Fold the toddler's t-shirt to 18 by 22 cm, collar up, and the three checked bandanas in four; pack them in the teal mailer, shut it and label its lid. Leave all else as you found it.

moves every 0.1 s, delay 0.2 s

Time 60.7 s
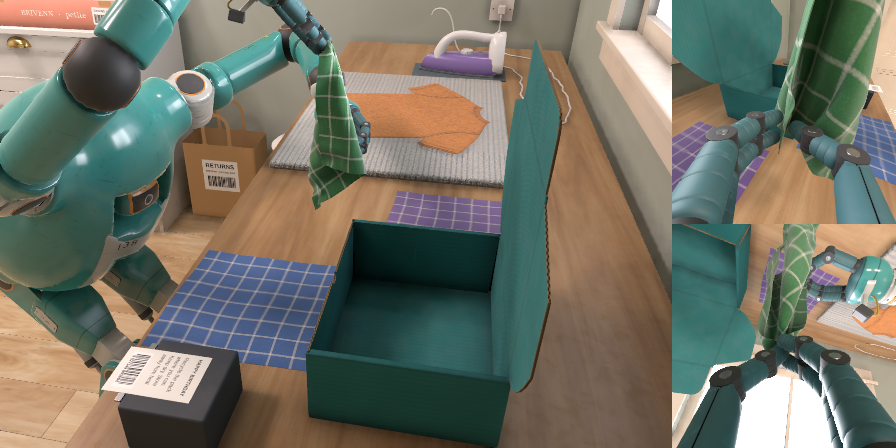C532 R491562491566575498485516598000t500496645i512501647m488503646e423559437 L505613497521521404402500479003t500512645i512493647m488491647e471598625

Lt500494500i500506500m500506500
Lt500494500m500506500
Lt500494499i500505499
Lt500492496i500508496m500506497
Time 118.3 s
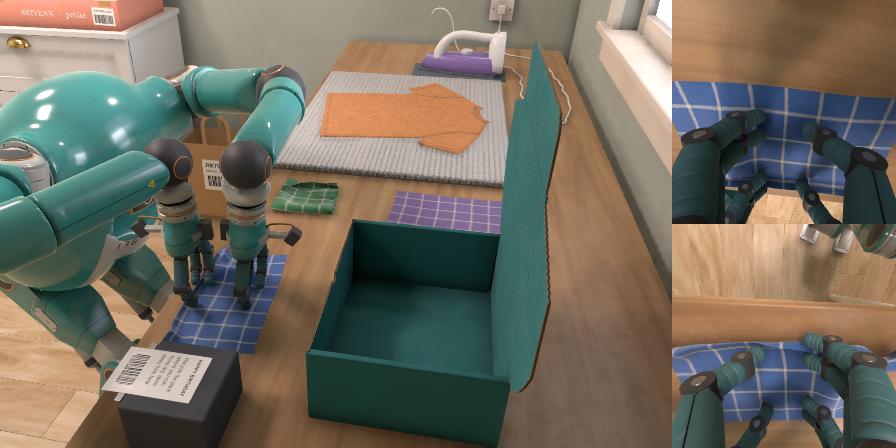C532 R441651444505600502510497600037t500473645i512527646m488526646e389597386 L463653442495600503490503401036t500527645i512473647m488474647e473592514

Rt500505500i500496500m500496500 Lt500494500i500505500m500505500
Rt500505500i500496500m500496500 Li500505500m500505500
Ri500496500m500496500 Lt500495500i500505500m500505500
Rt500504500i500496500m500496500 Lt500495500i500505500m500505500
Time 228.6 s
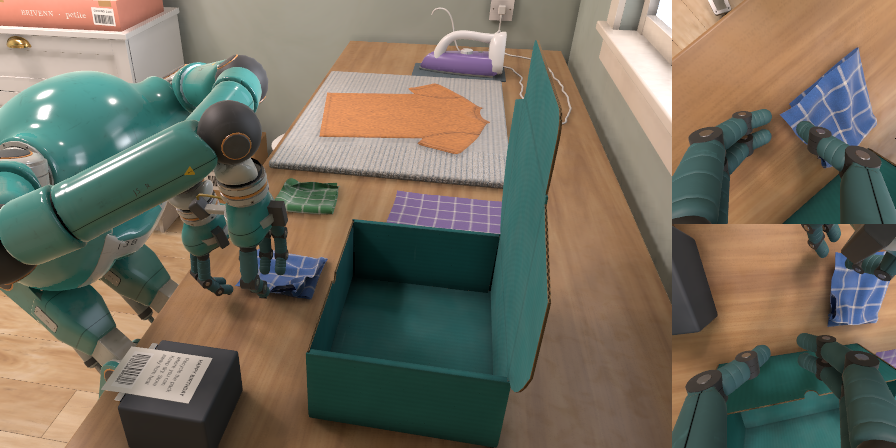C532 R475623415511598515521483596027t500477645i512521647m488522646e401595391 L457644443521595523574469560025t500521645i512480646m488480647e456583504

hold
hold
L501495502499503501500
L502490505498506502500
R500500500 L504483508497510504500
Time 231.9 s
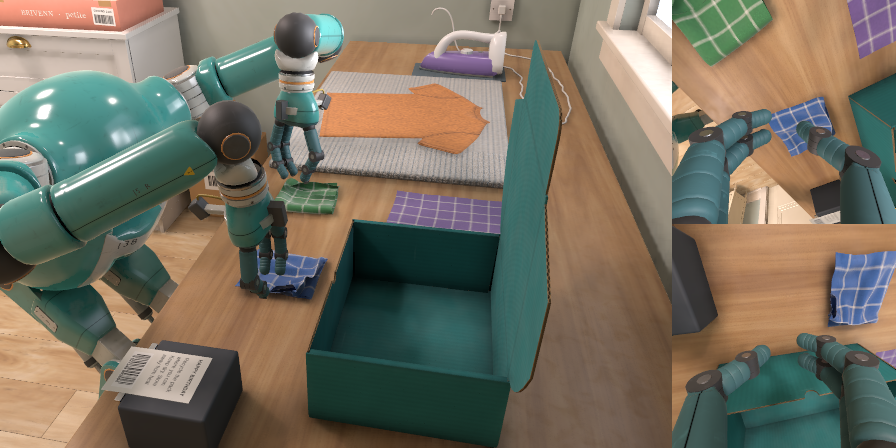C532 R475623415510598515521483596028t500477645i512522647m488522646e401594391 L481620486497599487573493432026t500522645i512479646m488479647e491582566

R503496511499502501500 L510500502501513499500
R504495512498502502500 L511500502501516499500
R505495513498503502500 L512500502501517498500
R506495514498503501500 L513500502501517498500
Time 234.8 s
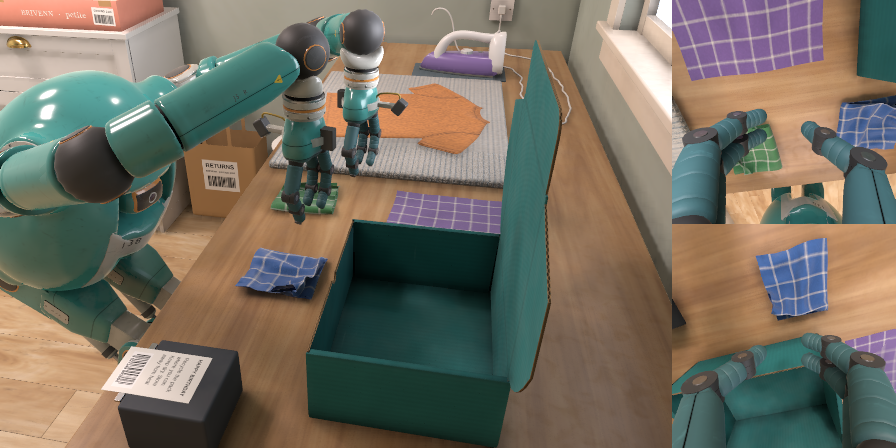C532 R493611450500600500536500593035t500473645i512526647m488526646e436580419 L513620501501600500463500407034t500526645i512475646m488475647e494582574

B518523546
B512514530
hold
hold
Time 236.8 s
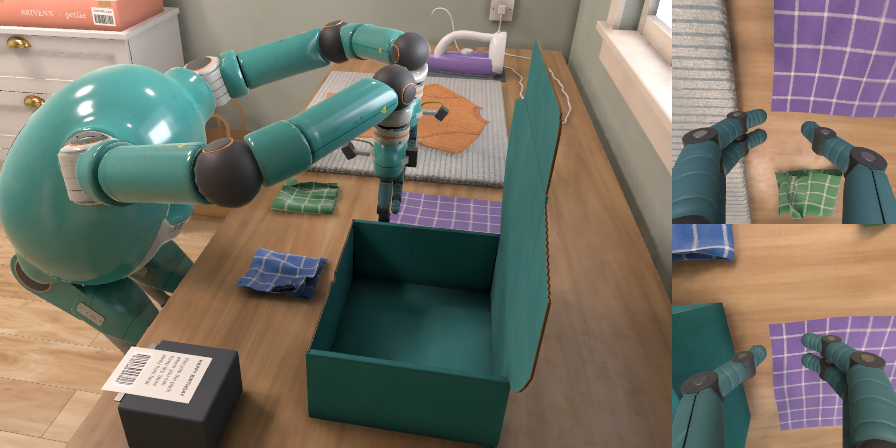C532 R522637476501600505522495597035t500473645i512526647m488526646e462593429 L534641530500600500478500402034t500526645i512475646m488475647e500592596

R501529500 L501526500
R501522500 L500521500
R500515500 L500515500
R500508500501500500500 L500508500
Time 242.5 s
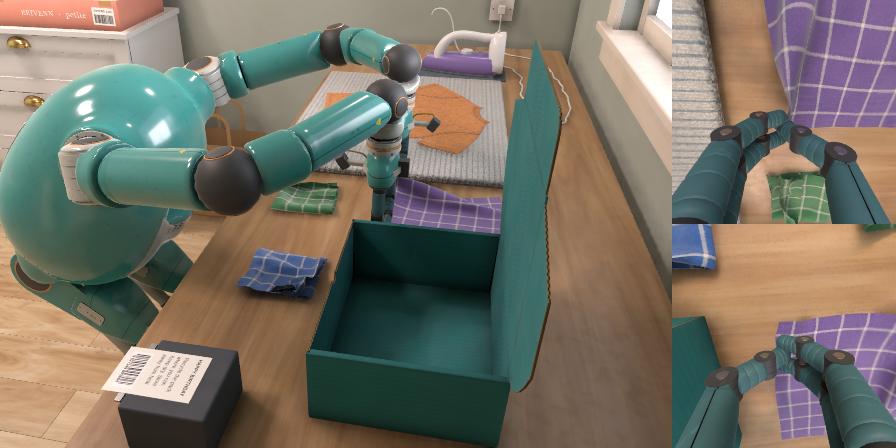C532 R519641480501600505522495597000t500496641i512505646m488500644e462594429 L530642527500600500478500402000t500503645i512495646m488496646e500592596

R501506506498500500500t500484501i500516500m500518501
R501508506t500494500i500507499m500509499
R500508506499500500500i500502499m500504499
R500509504499500501500t500501500i500499499m500500499
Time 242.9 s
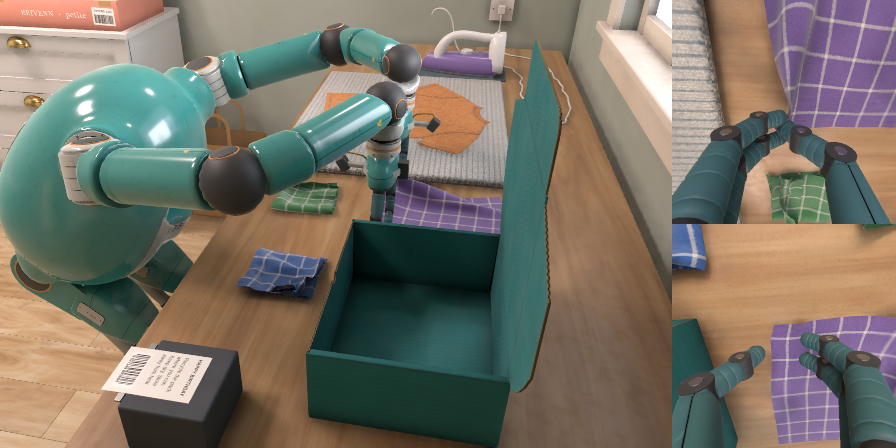C532 R519643483501600503522497597038t500471644i512527648m488526648e464595431 L530642527500600500478500402000t500503645i512495646m488496646e500592596

R500509502t500502501m500499500
R500510501m500499500
R500510501t500502501i500499500m500498500
R500509501
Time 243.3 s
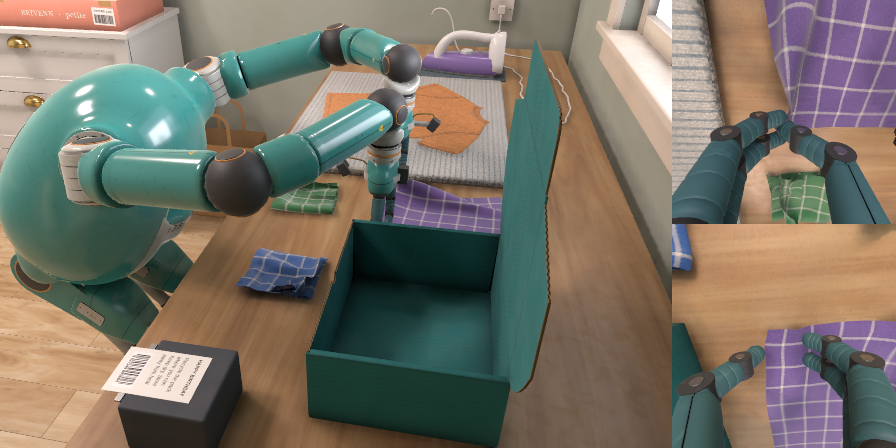C532 R519647484500600502522498597037t500472645i512526647m488527647e465597432 L530642527500600500478500402000t500503645i512495646m488496646e500592596

R500508501i500499500
R500507500t500501500
R500505500i500499500
Rt500501500m500499499
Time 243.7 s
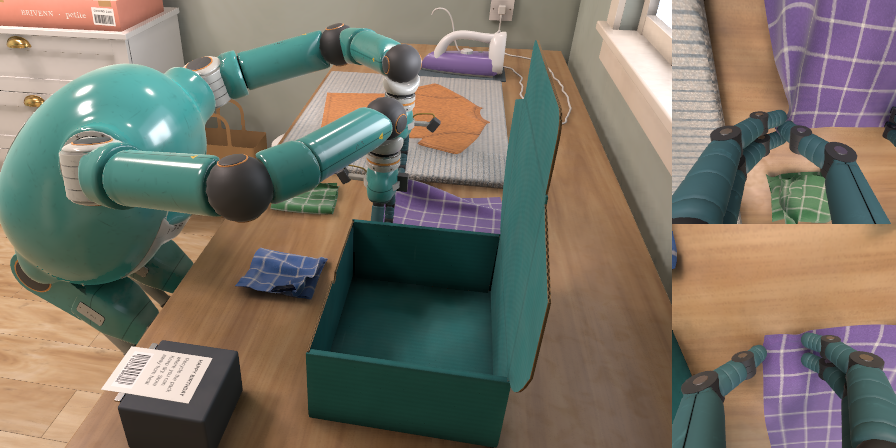C532 R519651484500600502522498597034t500474645i512525647m488525647e465599432 L530642527500600500478500402000t500503645i512495646m488496646e500592596

Ri500498499
Rt500502500
hold
Rt500503500i500497500m500498500
R501503501t500505500i500496500m500496500
R501503502
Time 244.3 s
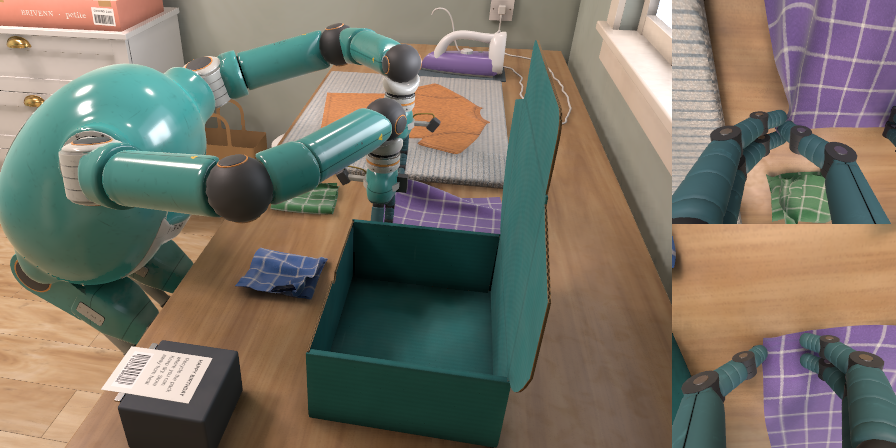C532 R519651484500600502522498597032t500475645i512523646m488524646e465599432 L530642527500600500478500402000t500503645i512495646m488496646e500592596

R501503503t500505500i500496500m500496500
R500503503t500505500i500496500m500496500
R500503503t500505500i500496500m500496500
R501503504t500505500i500496500m500496500
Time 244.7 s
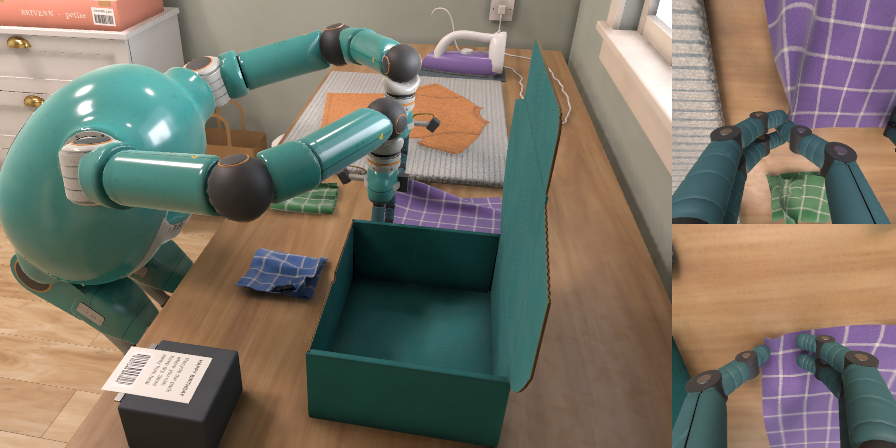C532 R520651485500600501522499597024t500478646i512519646m488519646e465599432 L530642527500600500478500402000t500503645i512495646m488496646e500592596

R501503504t500505500i500496500m500496500
R501503504t500505500i500496500m500496500
Rt500505500i500496501m500496501
R500503503t500505500i500496501m500496501
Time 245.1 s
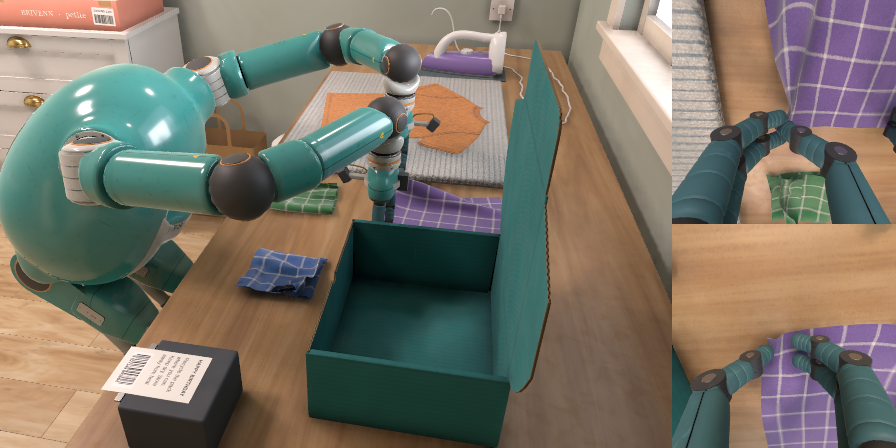C532 R520651486500600501522499597015t500482646i512514646m488514646e466599433 L530642527500600500478500402000t500503645i512495646m488496646e500592596

R500503504t500505500i500495500m500495500
R501503504t500506500i500494500m500494500
Rt500505500i500495500m500494500
Rt500506500i500495500m500495500
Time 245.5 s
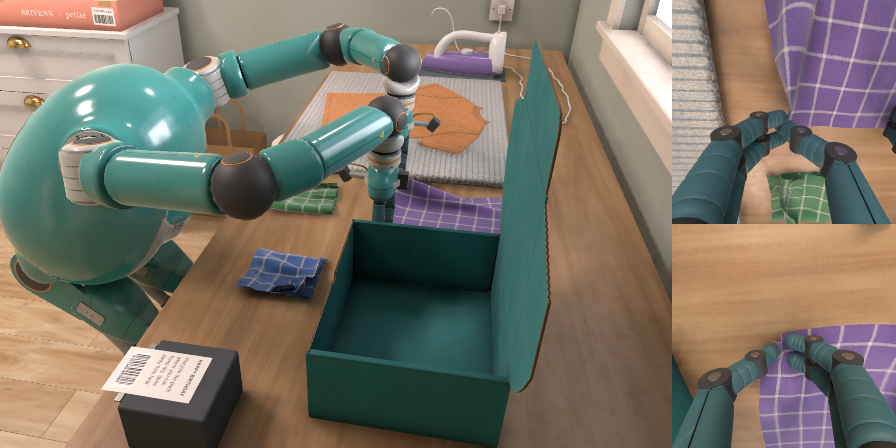C532 R520650487500600502522498597005t500487646i512508647m488509647e466599434 L530642527500600500478500402000t500503645i512495646m488496646e500592596

R500503500500500500500t500505500i500494500m500494500
Rt500506500i500494500m500494500
Rt500507499
Rt500508496i500493497m500494497
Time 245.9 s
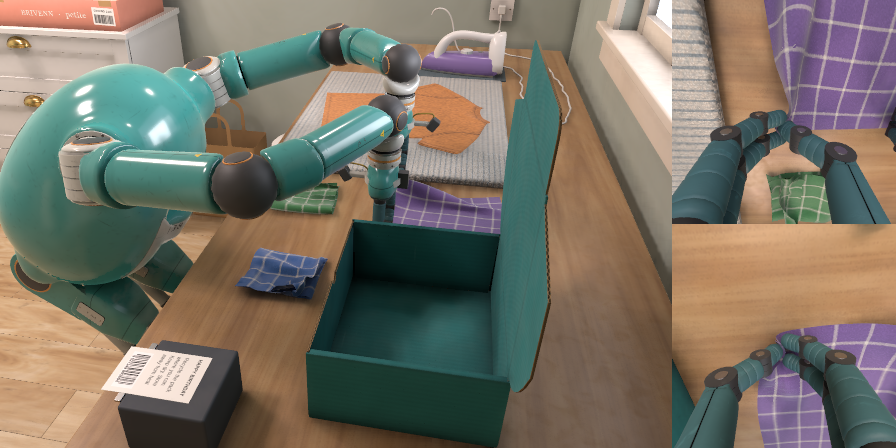C532 R520650487501600502522498598000t500490647i512505648m488505648e467599434 L530642527500600500478500402000t500503645i512495646m488496646e500592596

Rt500521489i500483492m500484492
Rt500531481i500475486m500476486
Rt500533479i500473484m500474485
R499502499t500532479
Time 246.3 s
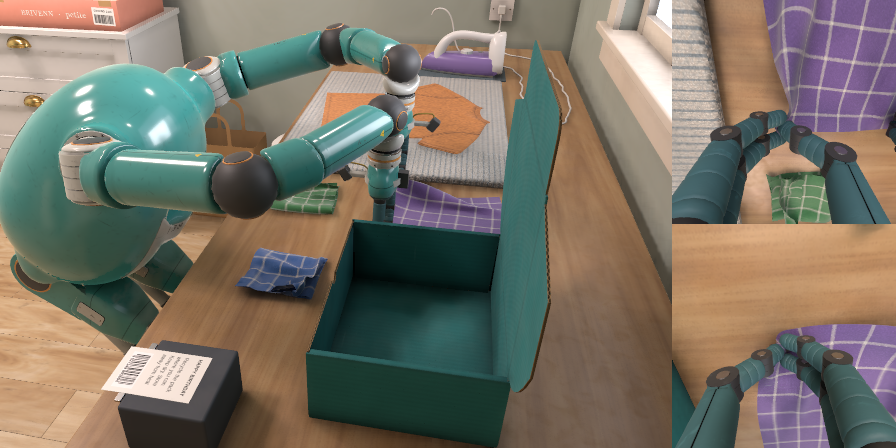C532 R520650488501600502522498598000t500492646i512503648m488502647e467599434 L530642527500600500478500402000t500503645i512495646m488496646e500592596

R499499498
R499495498e498493499
R499490498
R499487497 L500500500
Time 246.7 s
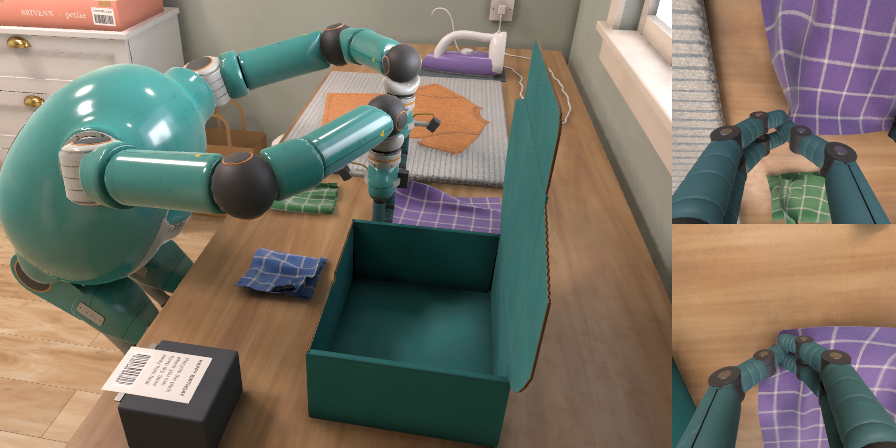C532 R520650487500600502522498597000t500494645i512501647m488502647e466598434 L530643527500600500478500402000t500503645i512495646m488496646e500592596

R499486496
R498486496
R498488496
R498490496
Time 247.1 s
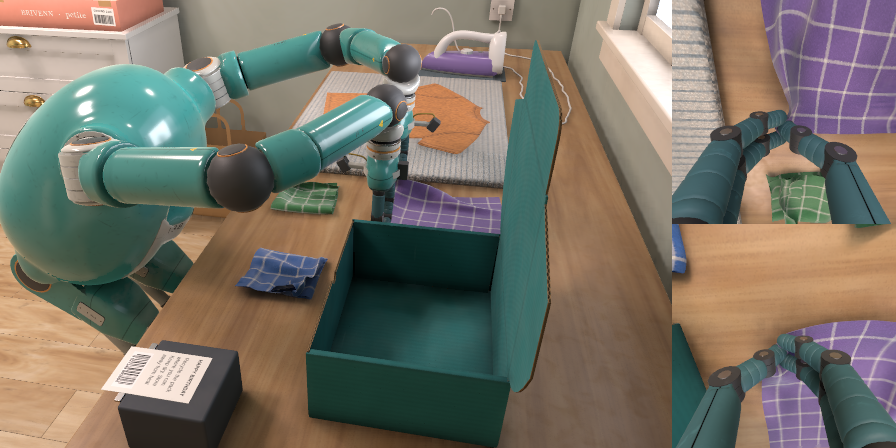C532 R519644486501600502522498597000t500494645i512501647m488502647e465595433 L530643527500600500478500402000t500503645i512495646m488496646e500592596

R499493496
R500496497
R500498499
hold
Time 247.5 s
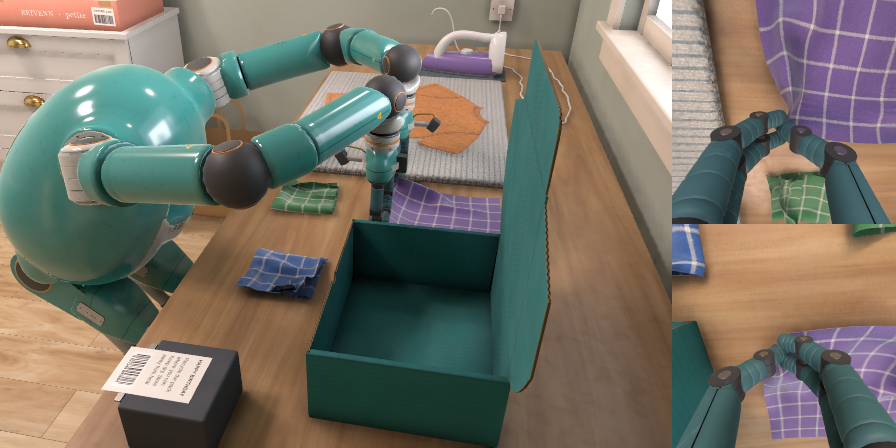C532 R519641484500600502522498597000t500494645i512501647m488502647e464594432 L530643527500600500478500402000t500503645i512495646m488496646e500592596

hold
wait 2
R497498500 L497498502
R494495500 L493495503
R490491499 L488490505
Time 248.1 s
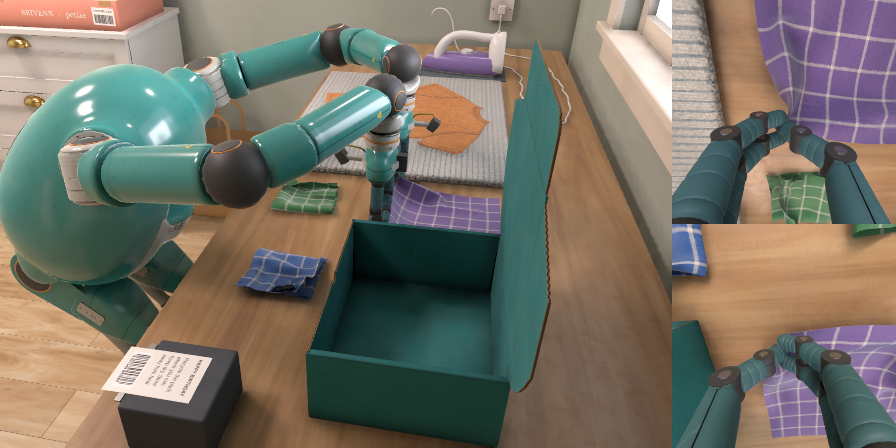C532 R518640484500600502522498597000t500494645i512501647m488502647e464593432 L529642528500600500478500402000t500503645i512495646m488496646e500592597

R486489499 L484488507
R483488499 L482486508
R481487500 L481486508
R481486500 L480486508
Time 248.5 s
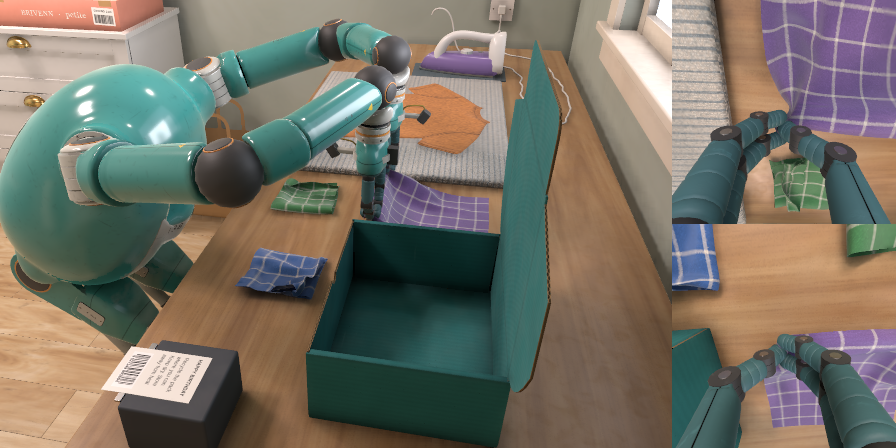C532 R512636484501600502522498598000t500494645i512502647m488502647e461591429 L523638530500600499478499402000t500503644i512495646m488497646e499590601

R480486500 L480486508
R479487501e491488494 L480486508
R479487501e491489494 L479486508
R480488502 L480488507
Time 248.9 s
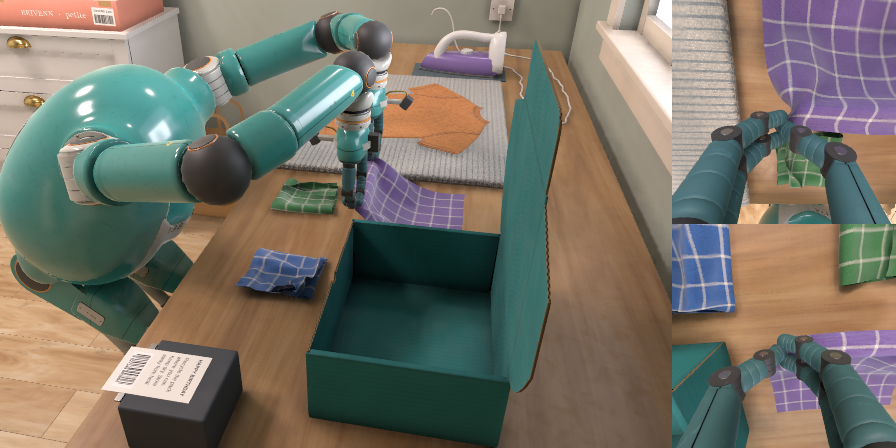C532 R504630485501600502522498598000t500494645i512502647m488502647e458587426 L514631533500600499478499402000t500503644i512495646m488497646e497587606

R482491502 L482490506
R486493501 L486492506e495492506
R489496500 L490495505
R494498499 L495498503
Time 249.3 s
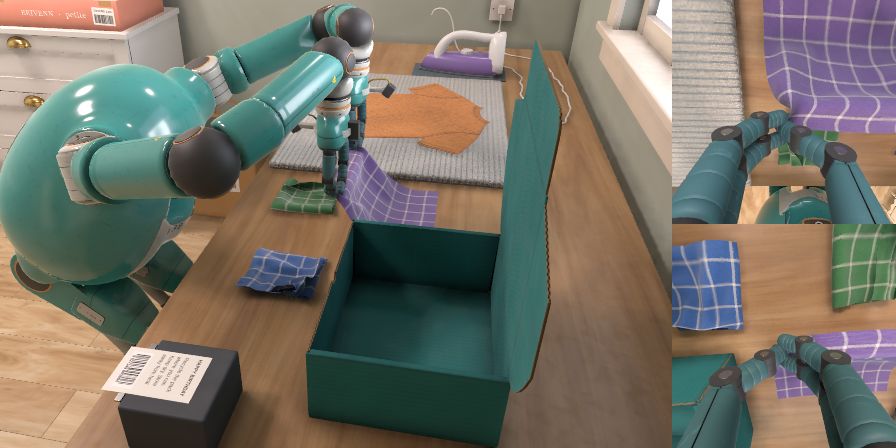C532 R496625486501600502522498598000t500495645i512502647m488503647e455585424 L506627535500600499478499402000t500503645i512495646m488498646e495583609

hold
hold
hold
hold
R503504499499500501500 L504503501501500501500
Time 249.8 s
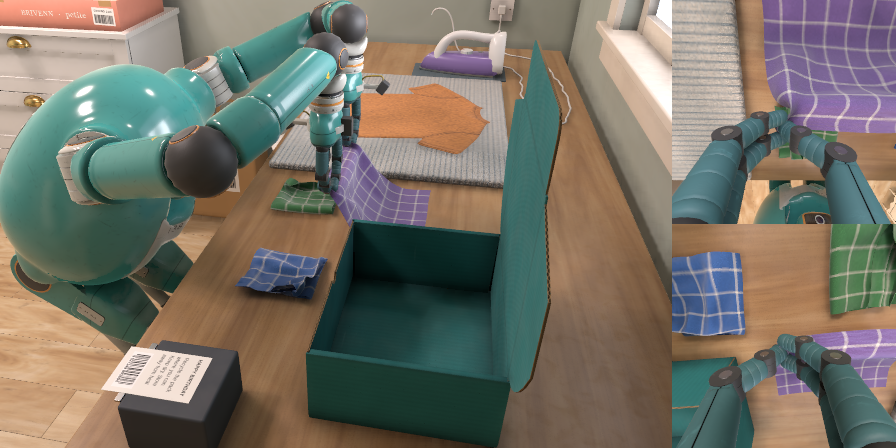C532 R495625487501600502522497598000t500495645i512502647m488503647e455585424 L504626535500600499478499402000t500503645i512495646m488498646e495583609

R506507501500500502500 L508506501501500502500
R511510502500500504500 L512509500502500503500
R515512501500500505500 L515511498502500504500
R518513499501500506500 L519512497501500506500
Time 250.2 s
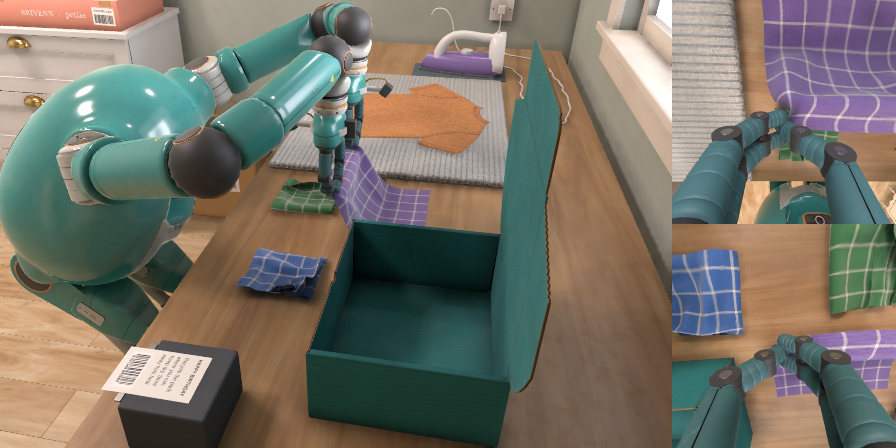C532 R497627487498600503522498597000t500495645i512502647m488502647e457586426 L507628535497600500478499402000t500503644i512495646m488498646e495584608

R520512498501500506500 L521511496501500506500
R520511497501500506500 L521510496502500506500
R520511496501500506500 L521511497502500506500
R519512496501500506500e510506513 L521512497501500506500
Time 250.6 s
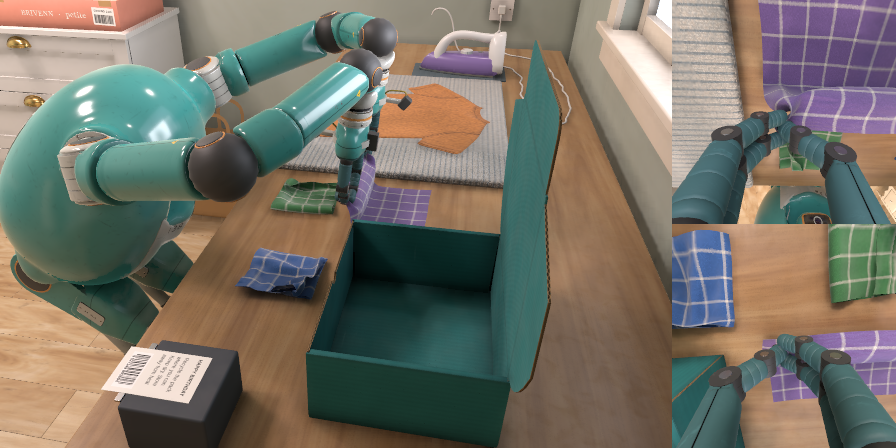C532 R505632487489599504522498597000t500495645i512501647m488502647e462590430 L515633534488599502478499402000t500503644i512495647m488498646e498588602

R518513497501500506500e510505514 L520513497501500506500
R517514497501500505500 L518515497501500506500
R516515496501500505500 L517516496501500505500
R516516496501500505500 L517517496502500505500
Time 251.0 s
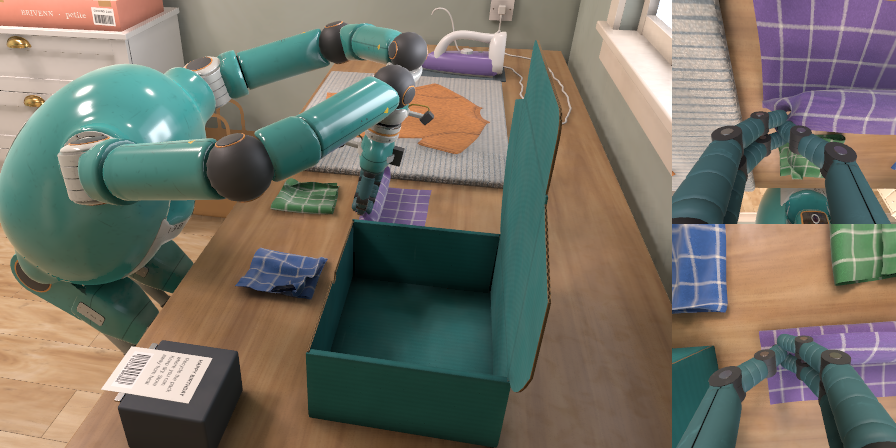C532 R513637485480598506522498597000t500495645i512501647m488503647e466593436 L524638532479598504478499402000t500503644i512495647m488498646e500592595

R516515497501500505500 L517516496502500505500
R514515497501500505500 L515515497501500504500
R512514497501500504500 L513515498501500504500
R509511497501500503500 L510512498501500503500
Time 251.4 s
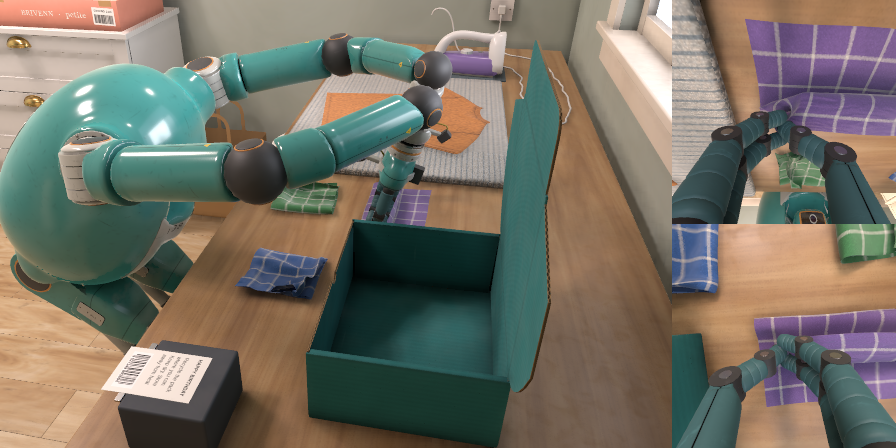C532 R519643484472596508523498597000t500495645i512501647m488503648e471598443 L530645531471596506478500402000t500502644i512495647m488498646e502597587

R506508498 L507508498
R503504499500500501500 L503504500500500501500
R501501500
L500500500
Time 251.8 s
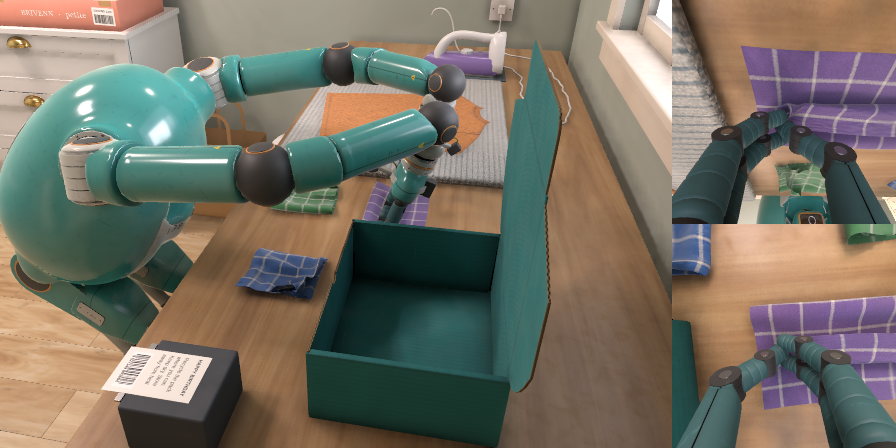C532 R522647483469594509523498597000t500495645i512501647m488503648e473601447 L533649530468594507478500402000t500502644i512495647m488498645e502600582

hold
hold
R500499500499503500500 L500499500501497499500
R500498500498506500500 L500498500502493499500
R500497500496510500500 L500497501503489499500
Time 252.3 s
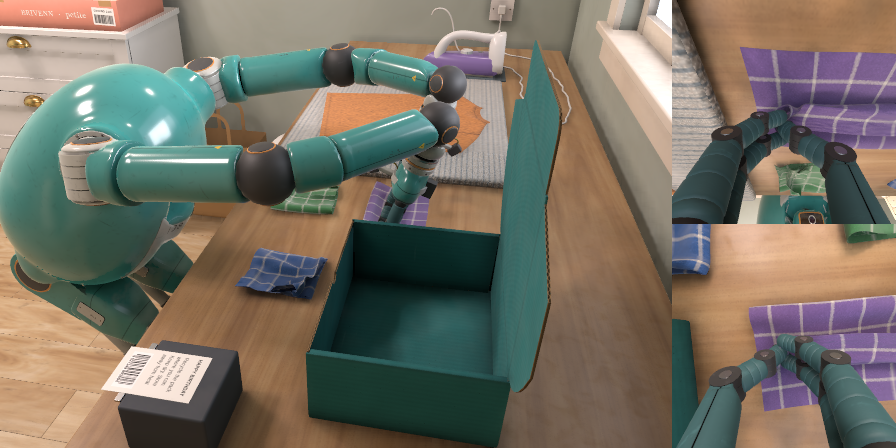C532 R522647483469595509524499597000t500495645i512501647m488502648e473601447 L533649530468595506480500402000t500502644i512495647m488498645e502600582

R500496499495514500500 L500496501505486498500
R500495499494517500500 L500496501506484498500
R500496499494518500500m500475484 L500496501506483498500
R500496499494518501500e499492500 L500496501506482497500
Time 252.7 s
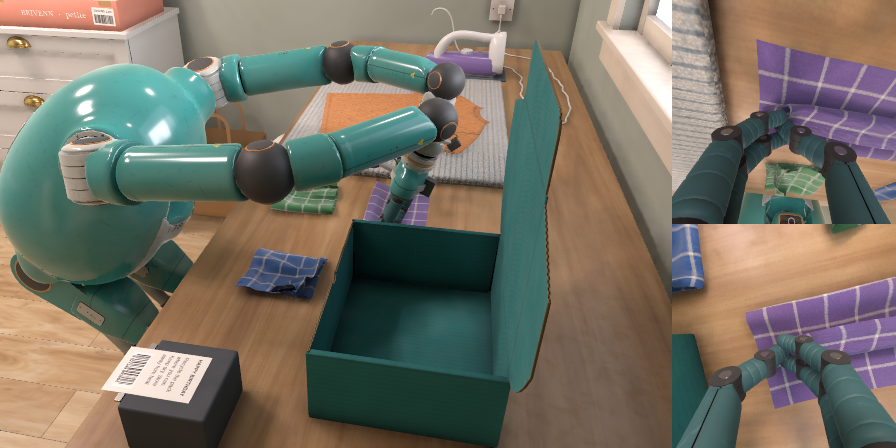C532 R522645483471595508543505590000t500495645i512501647m488502647e472599446 L533647530469595506500506400000t500502644i512495647m488499645e502598583

R500496499493518501500 L500496501506482497500
R500497499493518500500 L500497501505482498500
R500498499494518500500 L501498501505482498500
R500499498494518500500 L501499501506482498500e498493502
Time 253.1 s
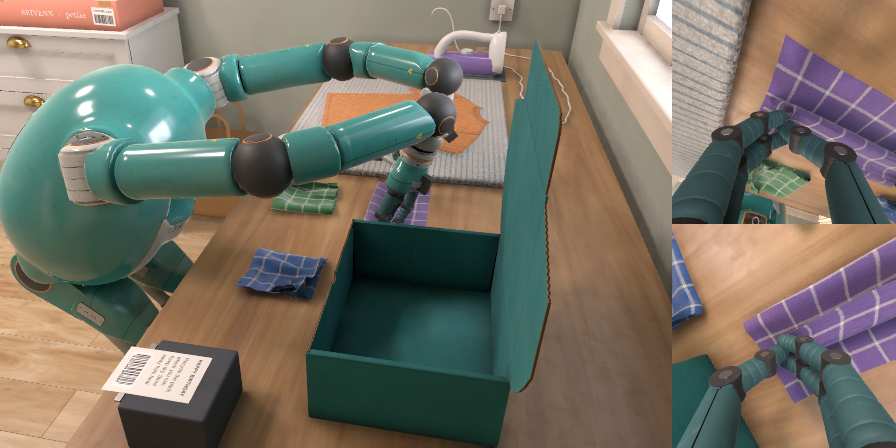C532 R522644483472596507565513575000t500495645i512501647m488502647e472597446 L533646530472596506527514405000t500502644i512495647m488499645e502597584

R500499498494518500500 L500499501506481498500
R500500498494519500500 L500499501506481498500
R501501498494519501500 L501501502505481498500
R501501497494519501500 L502501502505482498500
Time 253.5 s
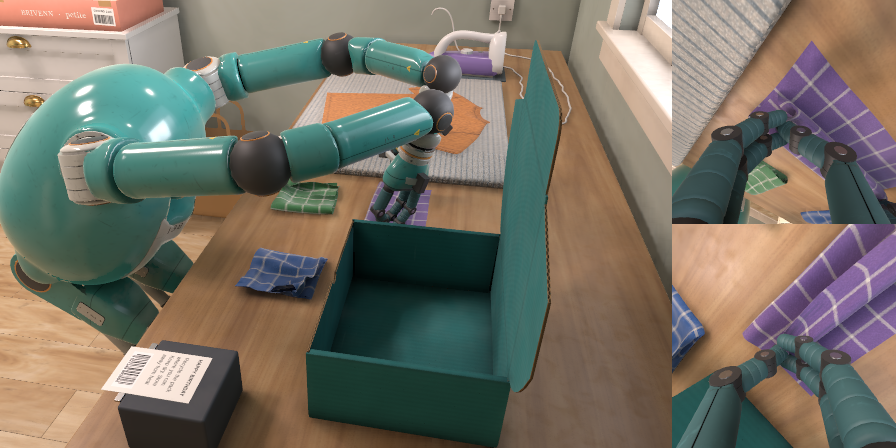C532 R522643483474596507583518553000t500495645i512501647m488503647e471596445 L533645530473596506552519417000t500502644i512495647m488499645e501595585

R501500498494519500500 L502500502505482498500
R501500498494518500500 L501500501505481498500
R501501497495518501500 L502500502505481498500
R502501497495519501500e499496499 L503501502506481498500
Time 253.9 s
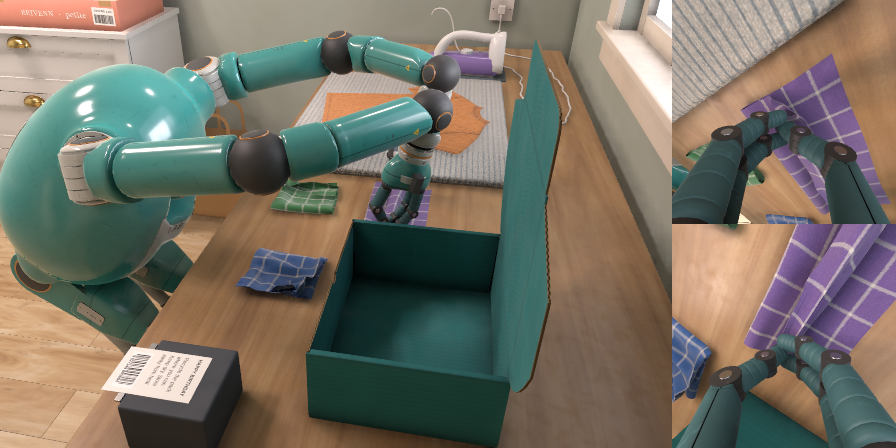C532 R523643483475597506594522527000t500496645i512501647m488502647e471595445 L534645530475597505573522436000t500502644i512495647m488499645e501594586

R503502496494519500500 L504501502506481498500
R504504496494516500500 L505504502505484499500
R505508496496514501500 L506507503504486499500
R505509495497511501500 L507509503503489499500
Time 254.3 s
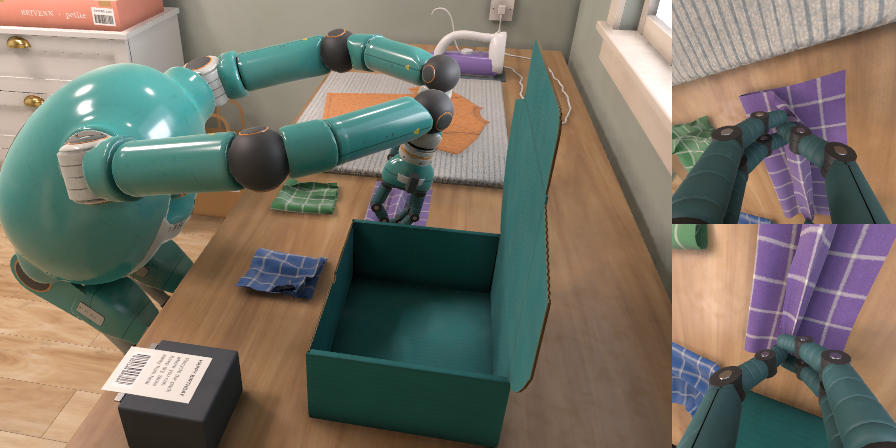C532 R524644482477597506597523500000t500496645i512501647m488502647e471594446 L535646530476597505588524459000t500502644i512495647m488499645e501593585

R504508494497508501500 L506508502503492499500
R502506495 L504506503
L503503503501498500500
L502501504
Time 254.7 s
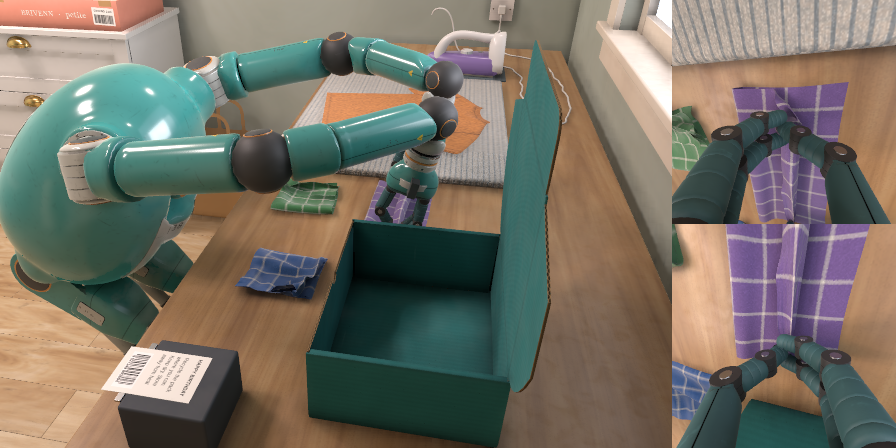C532 R526647482476597506596524488000t500496645i512501646m488502647e472596447 L537649530476597505592524470000t500502644i512495647m488499645e501594583

hold
hold
R501502498 L502501501
R502502502 L502502499
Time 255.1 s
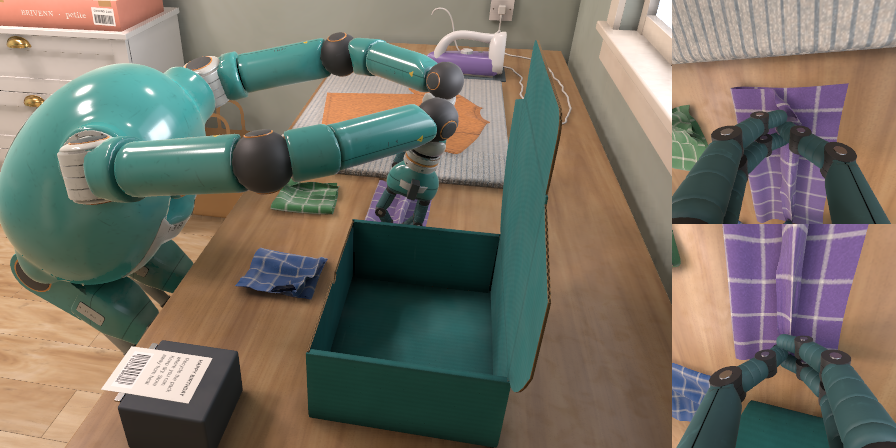C532 R526647482476597506596524488000t500496645i512501646m488502647e472596447 L537649530476597504592524470000t500502644i512495647m488499645e501594583

R503502504 L501502497
R503502505499500500500 L501502496
R502501504
hold
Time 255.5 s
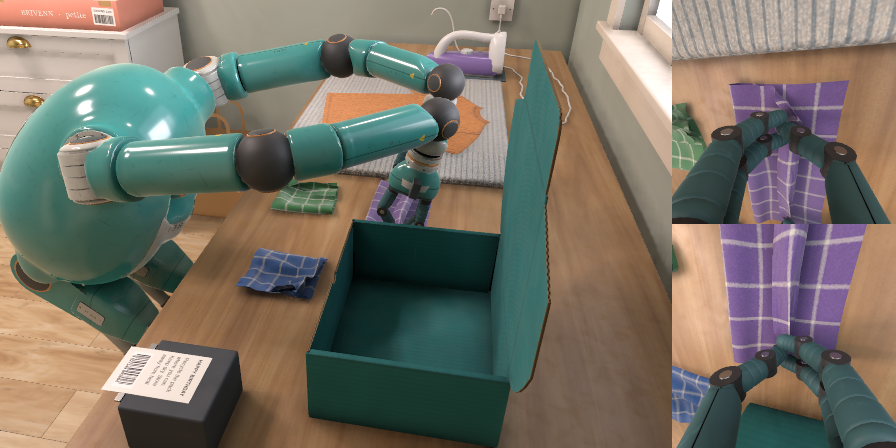C532 R527647484476597505596524487000t500496645i512501647m488502647e473596450 L538650529476597505593524471000t500502644i512495647m488499645e501595581

hold
hold
hold
R502501498499500497500 L503501500499500497500
R504502497499500494500 L505502500499500494500
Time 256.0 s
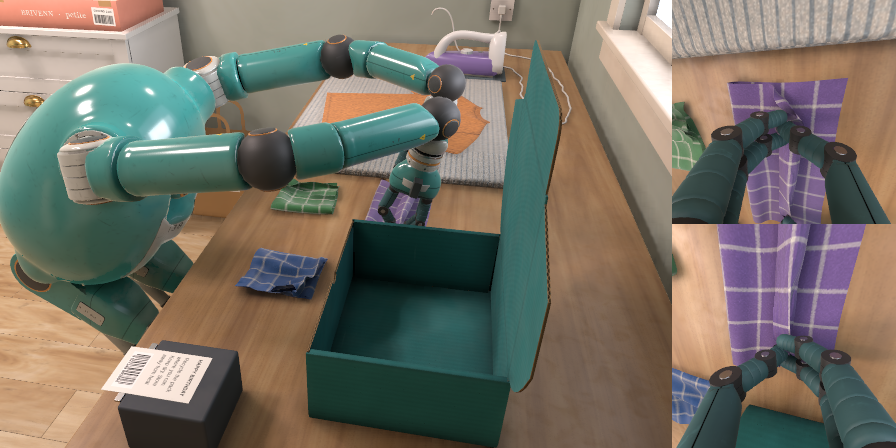C532 R527647484476597505596524488000t500496645i512501647m488502647e473596451 L538650528476597505592524471000t500502644i512495647m488499645e501595581

R505502496499500492500 L507502501499500492500
R505502496498501492500 L507502501498500492500
R505502496498501492500e495494491 L507502501498499492500e499498508
R505503496498500493500e495494491 L507502502499499493500e499497509
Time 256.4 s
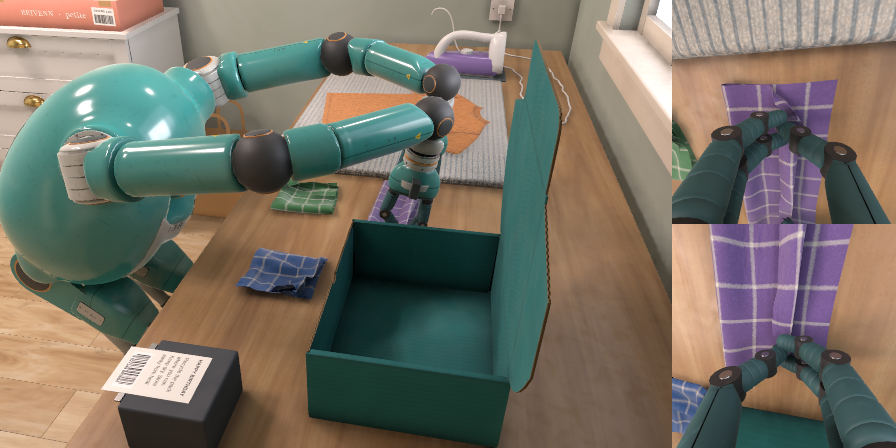C532 R530648483487599503598514487000t500496645i512501646m488502647e471595446 L540651528486599503594514470000t500502644i512495647m488499645e501594585

R503502497499500496500 L505502502e498496506
L502502502500500498500e500500504
Le500501503
L501501502
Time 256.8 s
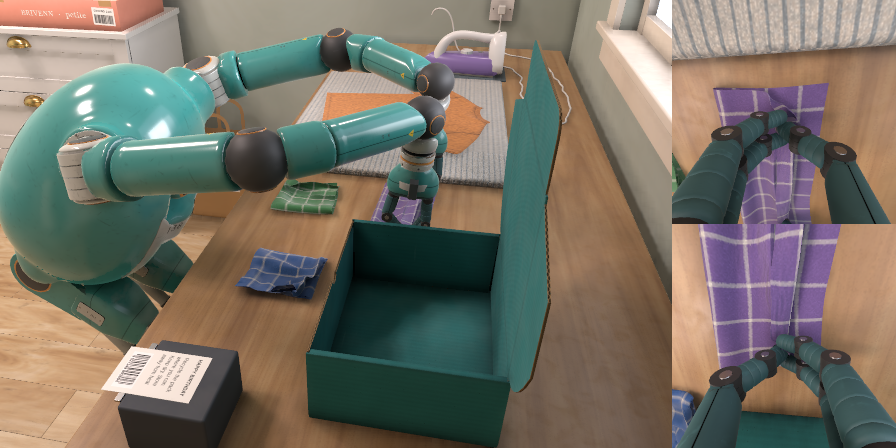C532 R531649482493600502599507487000t500496645i512501646m488502647e470594444 L542651528493600501595507469000t500502644i512495647m488499645e501593587

hold
Rt500528481i500477486m500475485 Lm500520488
R501501498t500520487i500485491m500483490 L502502501t500482487i500516490m500513492
R503501498t500501496i500504497m500502496 L504502501t500501497i500499497m500496498
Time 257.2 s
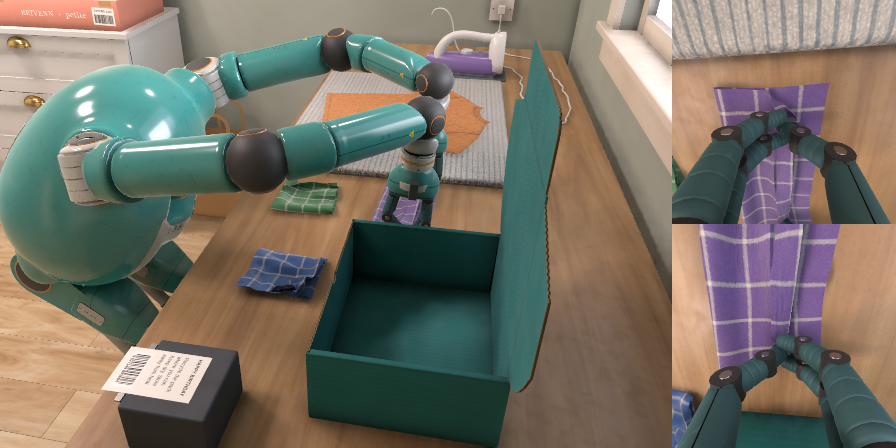C532 R531649482493600502599507487000t500496645i512501646m488502647e470594444 L542651528493600501595507469000t500502644i512495647m488499645e501593588

R504501497t500485500i500518500m500516499 L505501502t500517501i500486500m500483501
R505500496t500481501i500521501m500519500 L506500502t500521502i500484501m500480502
R505499496t500481503i500520502m500517501 L506498501t500521503i500483501m500481502
R505497498t500492501i500509501m500508501 L505497499t500509501i500492500m500491501
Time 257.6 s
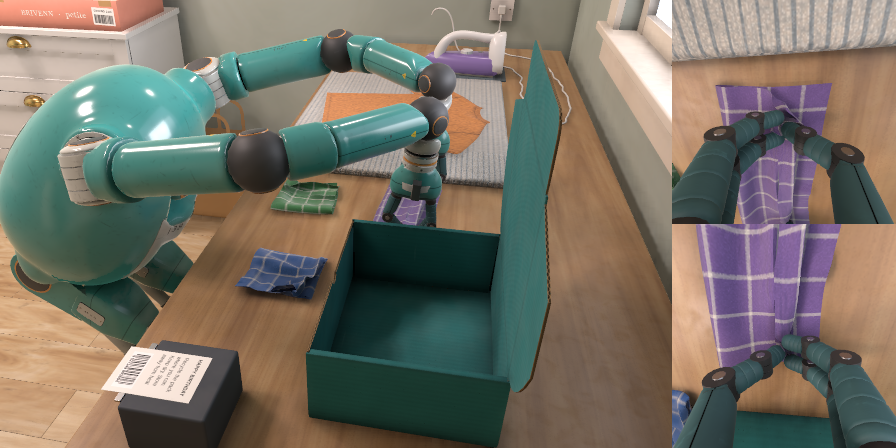C532 R533649481493600502599507486012t500485644i512514646m488514646e471594445 L544651529493600502595507470011t500515644i512485646m488486646e501593586

R505496498t500499500i500502500m500502500 L505496500t500501500i500498500m500498500
R505494497 L505495502
R503493495 L505493503
R502490495i500499500 L504490503i500501500m500501500
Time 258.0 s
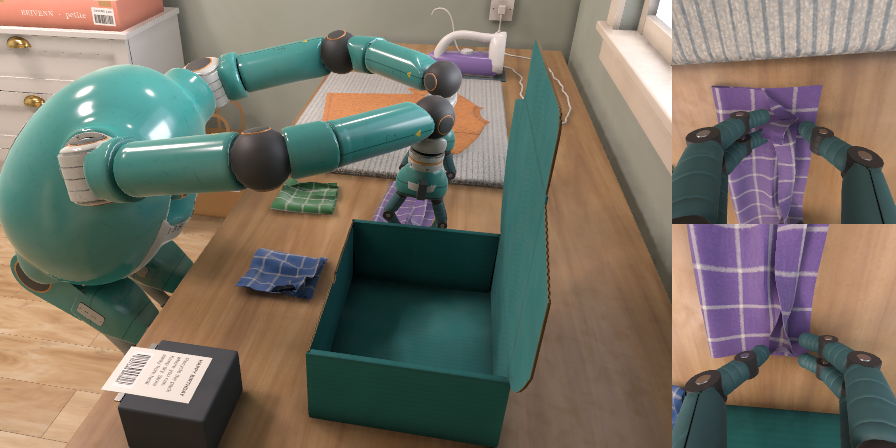C532 R535647480493600502599507486028t500477645i512522647m488522647e472594447 L547649529493600502595507470028t500523645i512478646m488478646e501593584

R501485495 L503485503
R500479496 L501479503
R497472498 L497472504
R493466499e495481501 L493466504
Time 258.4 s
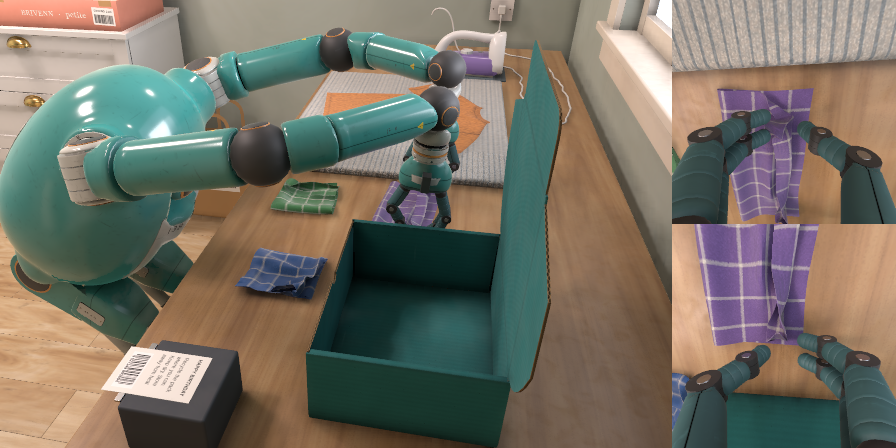C532 R535641478493600502599507486027t500478645i512521647m488522646e471592448 L548643530493600502595507470026t500522645i512479646m488479646e500591584

R489466501e493478499 L490466504
R488471502e494483498 L488471504
R492483502 L492483502
hold
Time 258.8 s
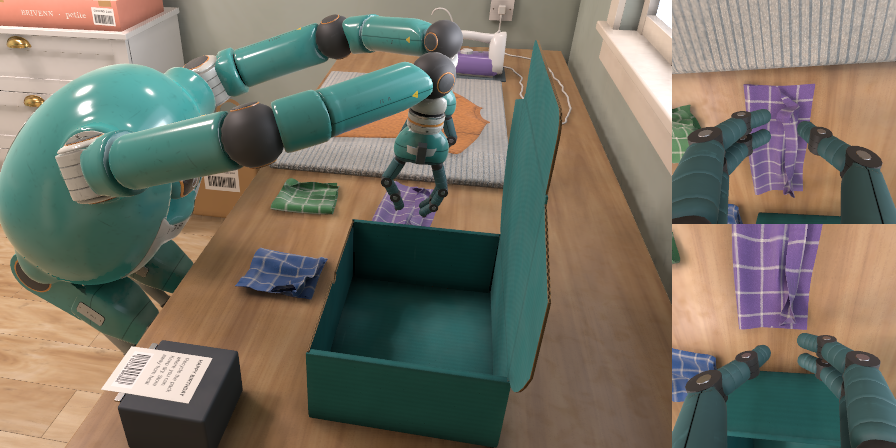C532 R531627478493600502599507486027t500478645i512521647m488522646e468584447 L544629532494600502595507470026t500522645i512479646m488479646e498584586

hold
hold
R501501501t500503500i500497500m500497500 L500501500500503500500t500497500i500503500m500503500
R501502501500500499500t500504500i500495500m500495500 L499502499499507500500t500497499i500502499m500502499
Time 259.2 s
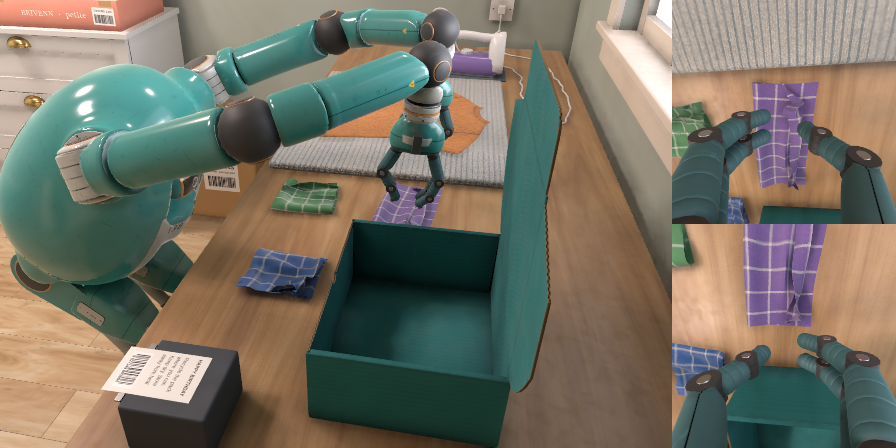C532 R530625478493600502599507486027t500478645i512521647m488522646e468583447 L543628532493600502595507470026t500522645i512479646m488479646e498583586

R502504502500501498500t500504500 L499503498499511499500t500489497i500508498m500508498
R502505502t500506498i500495498m500495498 L500504498499514499500t500498500i500502500m500502500
R502507502499502499500t500501500i500499500m500499500 L499505498499517499500t500492498i500506499m500506499
R503508503499502498500t500505498i500495499m500496499 L499506498499518499500t500504501i500498501m500498501
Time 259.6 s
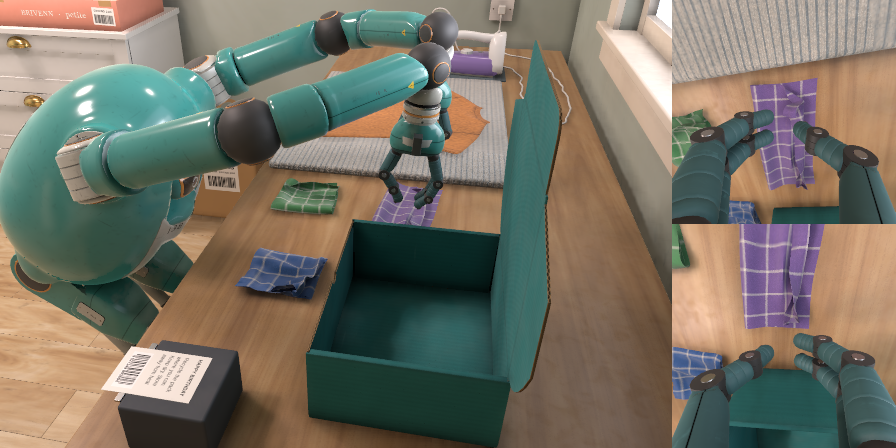C532 R531627479495600502599505486017t500482645i512516646m488517646e468584447 L543629531494600502590506456014t500515644i512484645m488484645e498584586

R503507503499502498500t500498501i500502501m500502501 L499506498499519498500t500504501i500498501
R503507502500502498500t500504499i500497499m500497499 L499506498499519498500t500505502
R502507503500502498500t500498502i500502501m500502501 L499506498499518499500
R502507502500502498500t500498501m500501501 L500507497499518499500
